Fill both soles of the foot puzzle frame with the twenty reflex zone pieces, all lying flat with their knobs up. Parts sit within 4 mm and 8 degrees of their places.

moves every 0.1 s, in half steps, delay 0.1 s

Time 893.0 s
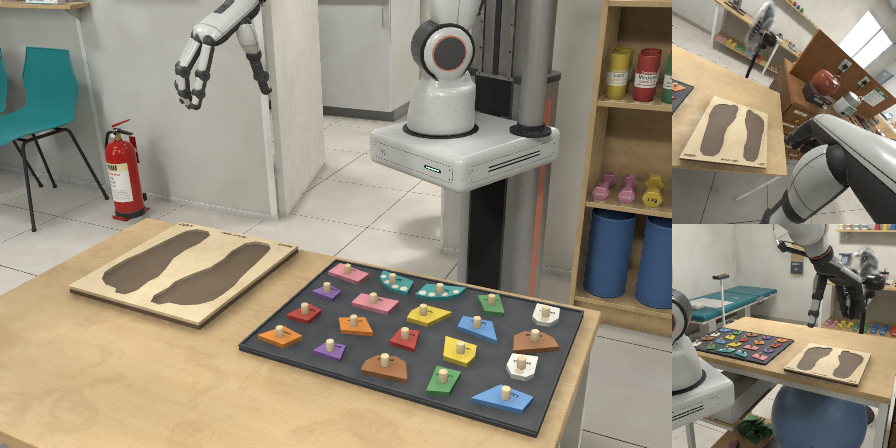C524 R447580596501600500420501440136t521485675i530648677m506649678r482650673l460647646e565479632

hold
R500504500
R500512500e500514500
R500526502e502528500
R502538502e502538500
R502546500e498540500
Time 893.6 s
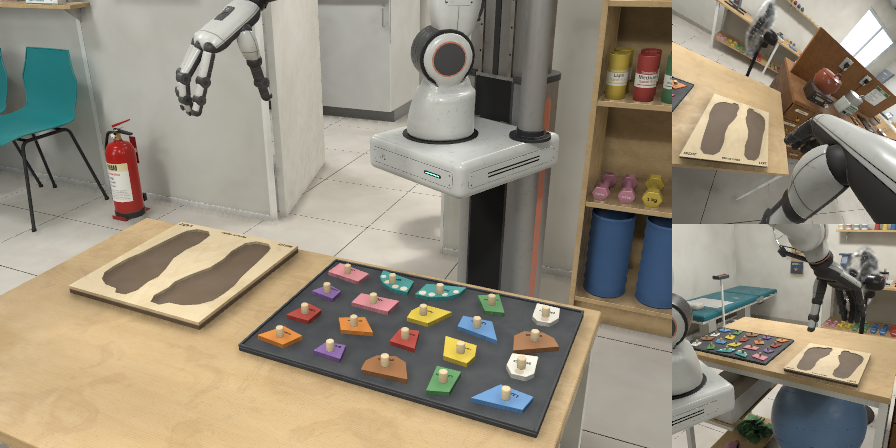C524 R447584596501600500420501440136t521485675i530648677m506649678r482650673l460647646e565482632

R500550500e496540500
R500544500e498540500
R500538500e500540500
R502538500e502540500
R502540500e500540500
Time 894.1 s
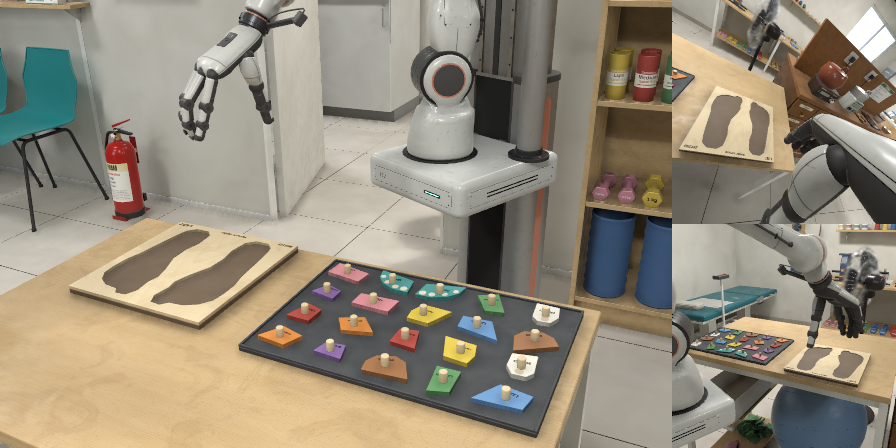C524 R447597596501600500420501440136t521485675i530648677m506649678r482650673l460647646e565493632

R500540502e500540500
R500538502e500540500
R500536500e502540500
R500538500e502540500
R500538500e502540500
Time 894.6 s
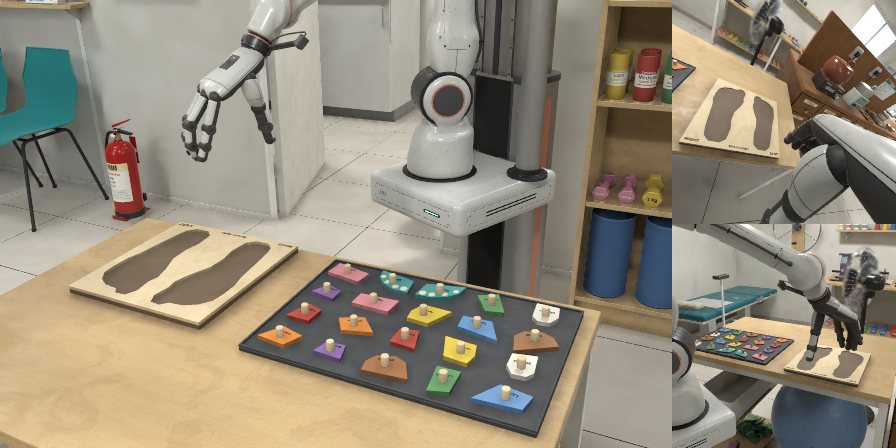C524 R447608596501600500420501440136t521485675i530648677m506649678r482650673l460647646e565504632

R502538500e502542500
R502536500e502542500
R500530502e504542500
R500516502e504528500
hold
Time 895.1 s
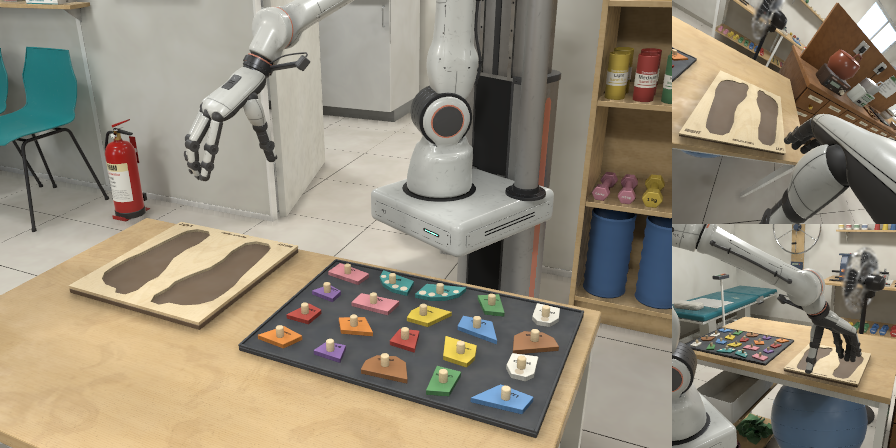C524 R447617596501600500420501440136t521485675i530648677m506649678r482650673l460647646e565515632

hold
hold
R500502500
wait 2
Ri501500500r500491501l500499501
Ri502500500m502500500r500454496l502475509
